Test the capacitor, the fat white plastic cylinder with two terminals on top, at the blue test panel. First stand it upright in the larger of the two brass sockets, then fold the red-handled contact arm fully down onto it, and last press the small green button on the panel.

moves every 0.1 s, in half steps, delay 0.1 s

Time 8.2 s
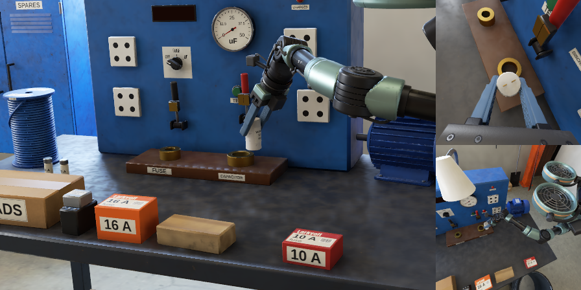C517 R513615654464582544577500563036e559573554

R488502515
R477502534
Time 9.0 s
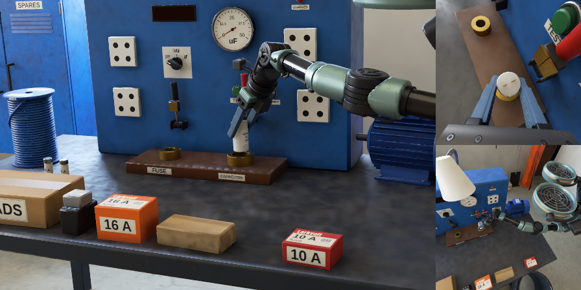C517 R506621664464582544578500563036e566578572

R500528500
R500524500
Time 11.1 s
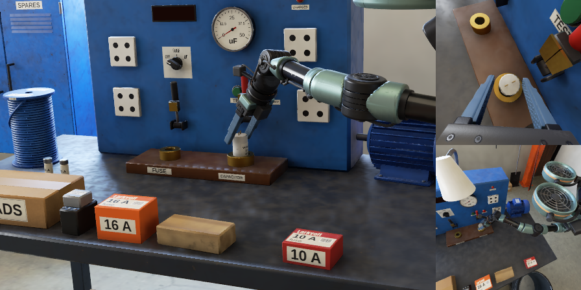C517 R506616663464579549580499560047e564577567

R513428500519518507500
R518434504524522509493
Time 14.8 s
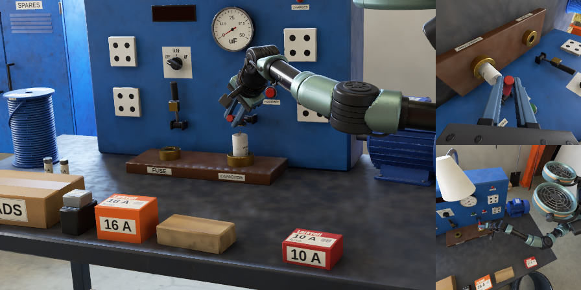C517 R502610654471568567436434539018e556579545

R500524500500486487500
R499516502500494496500
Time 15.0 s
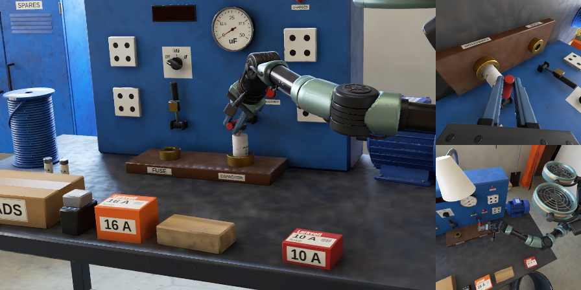C517 R502613653471570565428439533018e556580546

hold
hold
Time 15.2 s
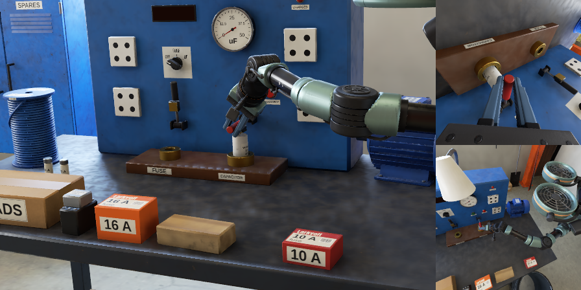C517 R502614653471570565427439532018e556580546

R501504503497500501518
R502500501
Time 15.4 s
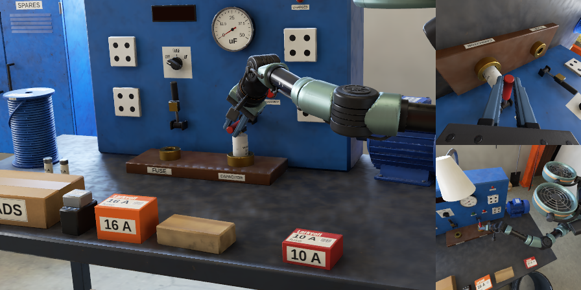C517 R502614653471570565427439532018e556580546

R504482495e500498496
R506464489
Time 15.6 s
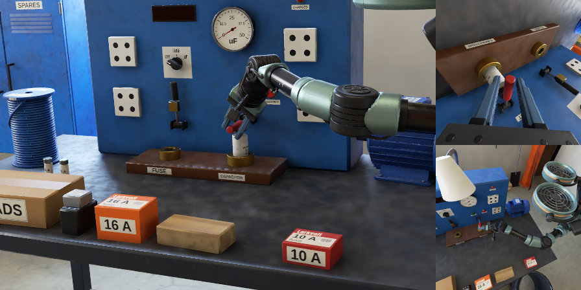C517 R502614653471570565427440533036e556580545

R504452506505498504500
R503444531512496509500
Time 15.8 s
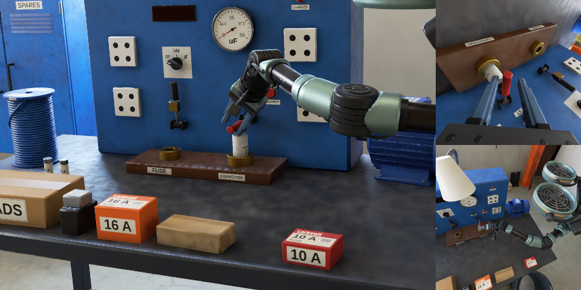C517 R503609652470570565428439532036e556578545

R504450559515496512500
R501460577518494515464
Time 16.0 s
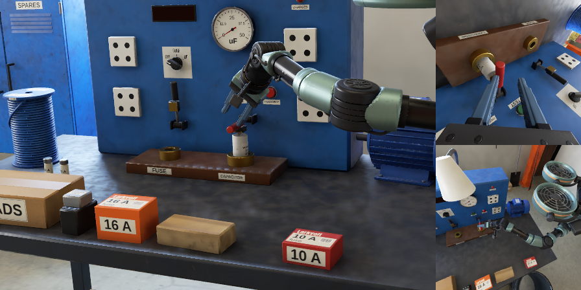C517 R503603657466565568430435527036e557576548

R498468576518492515500
R498470563514494514500
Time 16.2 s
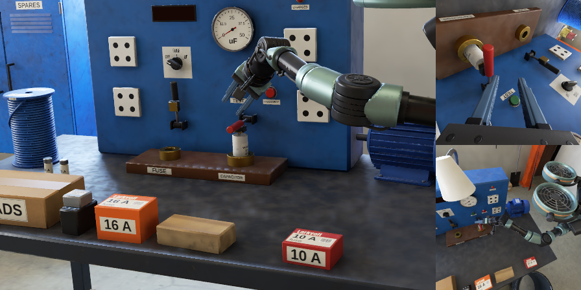C517 R503599666461558571433429521025e558576554

R500478547511496510500
R499486532508498507500
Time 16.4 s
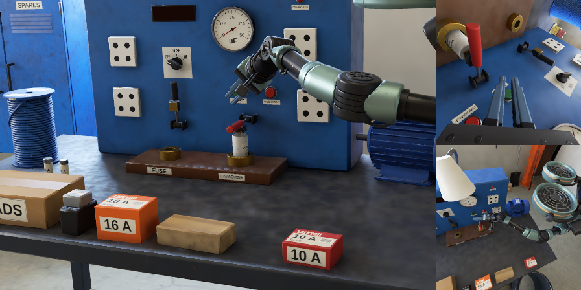C517 R503596672457553573436425517000e560576558

R499494515
hold
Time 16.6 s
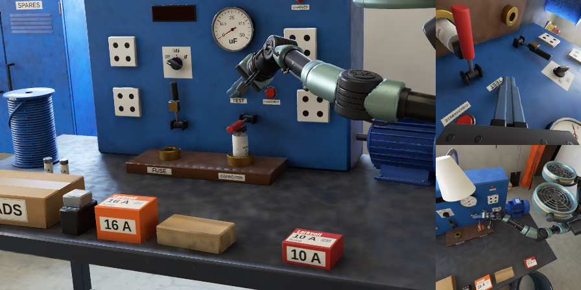C517 R503595675456550574437423514000e561576560

R500500500
hold
R501500503
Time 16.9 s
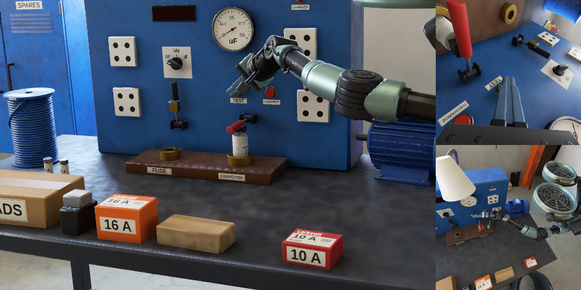C517 R503595675455550574437423514000e561576560

R504500508
R507500515
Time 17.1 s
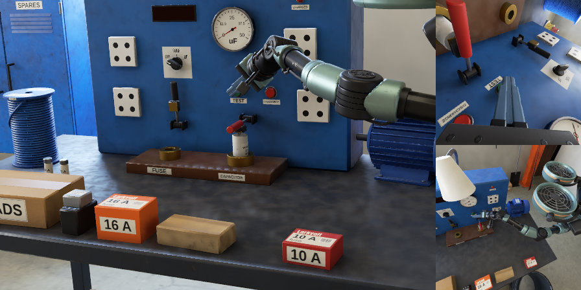C517 R503595676455550574437423514000e561576561

R508500520
R506500517
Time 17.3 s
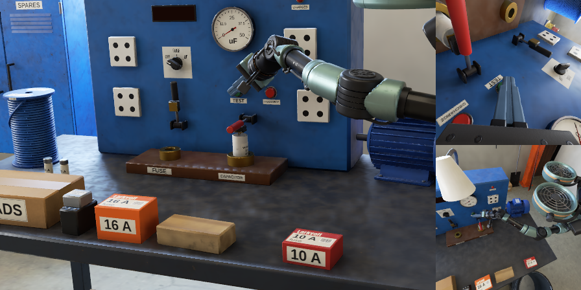C517 R504595678456550574437423514000e562576563

R508500514
R507500511
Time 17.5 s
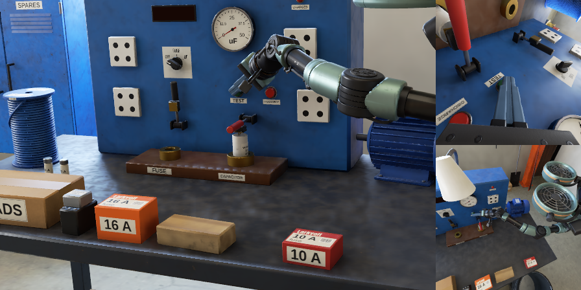C517 R505595680455550574437423514000e563576564

R505500510
hold
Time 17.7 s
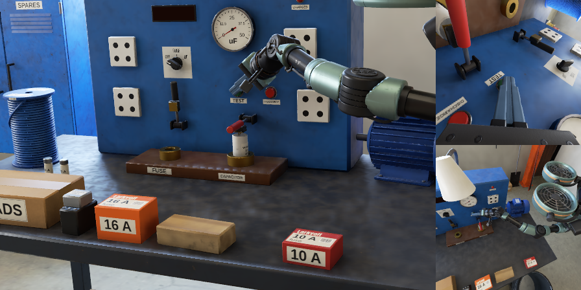C517 R505595680455551574437423514000e563576565

hold
R497500490
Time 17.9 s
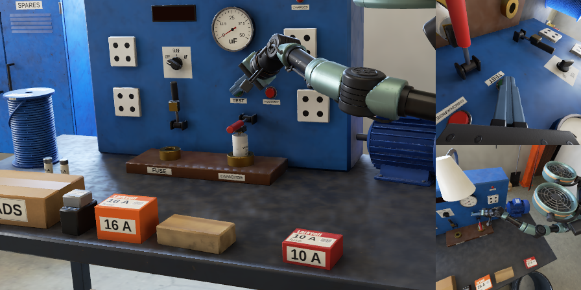C517 R505595680455551574437423514000e563576565

R489500472501500498514
R488498451493500495500
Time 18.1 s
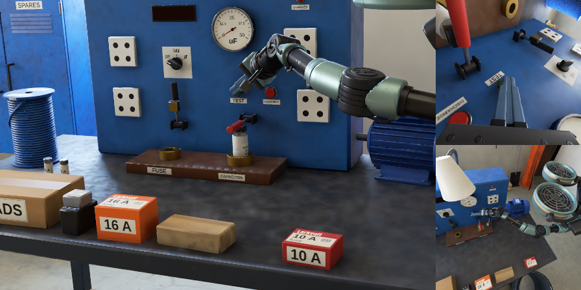C517 R504595677455551574437424514003e561576562

R493496438485500490533
R503492441480500486500
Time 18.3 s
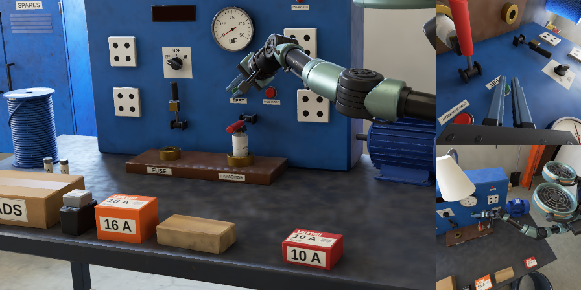C517 R503595672456554572435426517021e560574558

R511492448474500484530
R514492450472500483500
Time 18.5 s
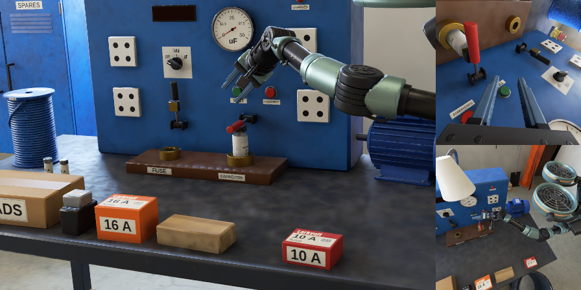C517 R504594666460562567431431523043e561571557

R516492451472500483523
R514492456475500487500
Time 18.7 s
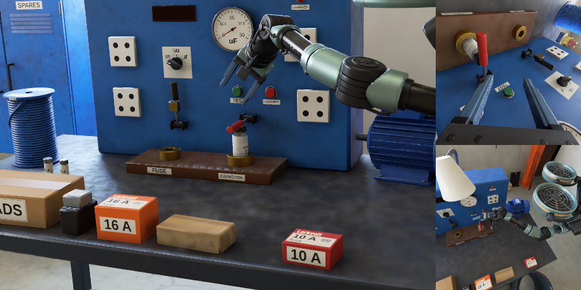C517 R506593659465574558426440532072e562567558

R513492464479500488508
R510494474485500490500
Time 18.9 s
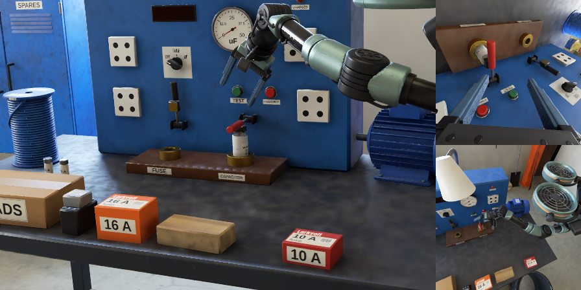C517 R507592655469580551424447536080e564565560

R506496483489500494500
R503498491
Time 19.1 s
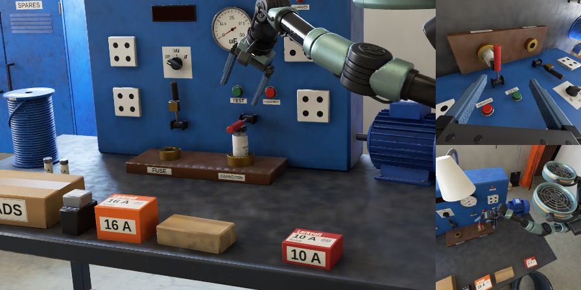C517 R508591653471583548422450538080e565564562

hold
hold
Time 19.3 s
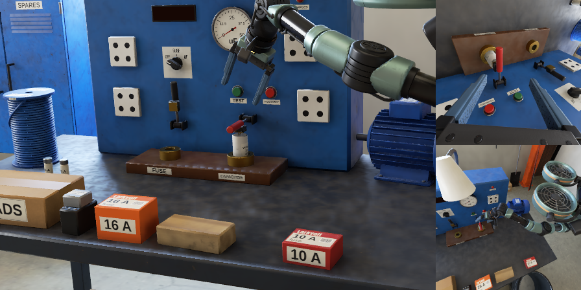C517 R508591652471583548422450539080e565563562

hold
hold
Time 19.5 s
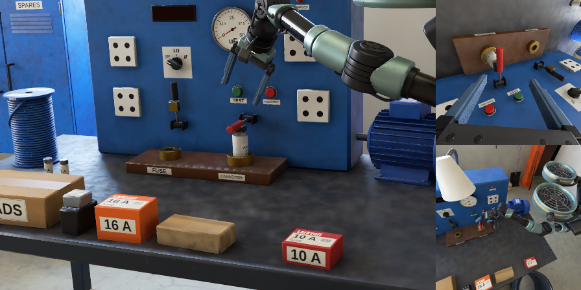C517 R508591652471583548422450539080e565563562

hold
hold
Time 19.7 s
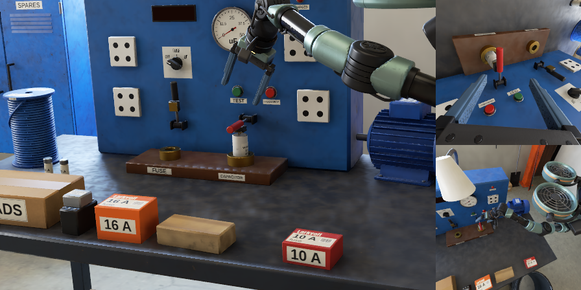C517 R508591652471583548422450539080e565563562

hold
hold
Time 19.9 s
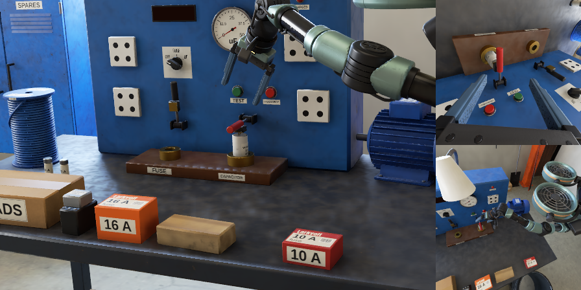C517 R508591652471583548422450539080e565563562

hold
hold
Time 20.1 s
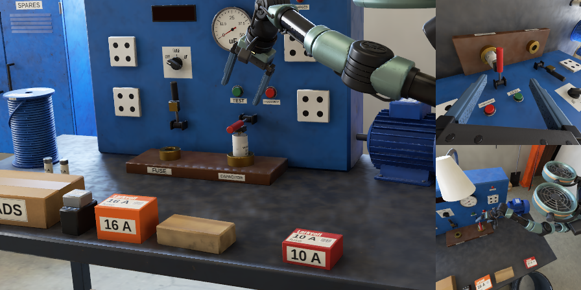C517 R508591652471583548422450539080e565563562

done
